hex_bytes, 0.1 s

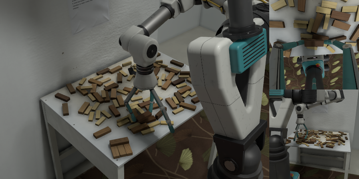R 52 825 962, 5 100 -5, 99 -4 16, 139, tips 0 -45 199, 39 22 200, -119 69 177. Base. Camera 881, 1 59 81, 100 -1 0

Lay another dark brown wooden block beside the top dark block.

6C273281C8197F78E34A8800800800800800800800800800800800800
